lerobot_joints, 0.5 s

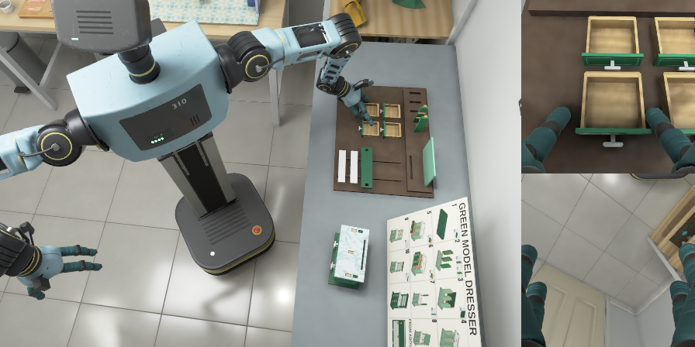R joints 46 102 -26 131 -70 99 125, 314 -354 438, 0 0 -100, 0 100 0, 112, tips 19 -66 131, 19 66 131, -19 66 131, -19 -66 131. L joints 14 80 -120 79 -39 -58 -73, 89 679 42, 43 63 -65, 83 -57 0, 112, tips 19 92 115, 19 -92 115, -19 -43 132, -19 43 131. Torso joints 862. Base. Camera 673 15 1261, -40 13 -91, 46 88 -7
{"right_j1.pos": 45.5, "right_j2.pos": 102.3, "right_j3.pos": -26.0, "right_j4.pos": 131.1, "right_j5.pos": -69.9, "right_j6.pos": 99.2, "right_j7.pos": 125.4, "right_grip.pos": 100, "right_thumb_x.pos": 18.6, "right_thumb_y.pos": -65.9, "right_thumb_z.pos": 131.2, "right_index_x.pos": 18.6, "right_index_y.pos": 65.7, "right_index_z.pos": 131.2, "right_middle_x.pos": -18.6, "right_middle_y.pos": 65.7, "right_middle_z.pos": 131.2, "right_ring_x.pos": -18.6, "right_ring_y.pos": -65.7, "right_ring_z.pos": 131.2, "left_j1.pos": 13.8, "left_j2.pos": 79.8, "left_j3.pos": -120.2, "left_j4.pos": 79.2, "left_j5.pos": -39.1, "left_j6.pos": -58.5, "left_j7.pos": -73.0, "left_grip.pos": 100, "left_thumb_x.pos": 18.8, "left_thumb_y.pos": 91.8, "left_thumb_z.pos": 115.4, "left_index_x.pos": 18.6, "left_index_y.pos": -91.9, "left_index_z.pos": 115.3, "left_middle_x.pos": -18.6, "left_middle_y.pos": -42.7, "left_middle_z.pos": 131.5, "left_ring_x.pos": -18.6, "left_ring_y.pos": 42.8, "left_ring_z.pos": 131.2, "t1.pos": 861.8, "forward.pos": 0.0, "left.pos": 0.0, "turn_left.pos": 0.0}

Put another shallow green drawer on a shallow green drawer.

{"right_j1.pos": 45.5, "right_j2.pos": 102.3, "right_j3.pos": -25.9, "right_j4.pos": 131.2, "right_j5.pos": -69.9, "right_j6.pos": 99.3, "right_j7.pos": 125.5, "right_grip.pos": 100, "right_thumb_x.pos": 18.6, "right_thumb_y.pos": -65.8, "right_thumb_z.pos": 131.2, "right_index_x.pos": 18.6, "right_index_y.pos": 65.7, "right_index_z.pos": 131.2, "right_middle_x.pos": -18.6, "right_middle_y.pos": 65.7, "right_middle_z.pos": 131.2, "right_ring_x.pos": -18.6, "right_ring_y.pos": -65.7, "right_ring_z.pos": 131.2, "left_j1.pos": 15.3, "left_j2.pos": 78.8, "left_j3.pos": -122.4, "left_j4.pos": 78.3, "left_j5.pos": -38.2, "left_j6.pos": -58.6, "left_j7.pos": -72.6, "left_grip.pos": 100, "left_thumb_x.pos": 18.8, "left_thumb_y.pos": 91.3, "left_thumb_z.pos": 115.9, "left_index_x.pos": 18.6, "left_index_y.pos": -91.9, "left_index_z.pos": 114.9, "left_middle_x.pos": -18.6, "left_middle_y.pos": -25.8, "left_middle_z.pos": 131.5, "left_ring_x.pos": -18.6, "left_ring_y.pos": 26.8, "left_ring_z.pos": 131.2, "t1.pos": 861.7, "forward.pos": 0.1, "left.pos": -0.1, "turn_left.pos": 0.0}
